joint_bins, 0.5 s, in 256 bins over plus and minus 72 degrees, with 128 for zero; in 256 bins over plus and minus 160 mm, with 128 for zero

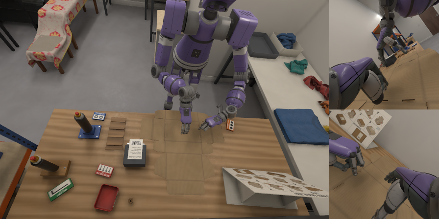R joints 33 9 -35 105 2 -79 26, 467 -21 87, 0 0 -100, 98 21 0, 96, tips 15 -12 123, 21 105 124, 4 106 126, -12 107 122. L joints 25 33 -27 87 103 -36 -78, 469 96 54, 31 -47 -83, -46 69 -56, 0, tips 21 -44 81, 18 -47 124, 6 -43 74, -10 -41 66. Torso joints 497. Base. Camera 922 -210 937, -54 5 -84, -9 99 12

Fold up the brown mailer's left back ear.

128 128 128 128 128 128 128 255 128 128 128 128 128 128 128 128 128 128 128 128 121 115 131 117 134 128 105 0 128 128 128 128 128 128 128 128 128 128 128 128 128 128 128 128
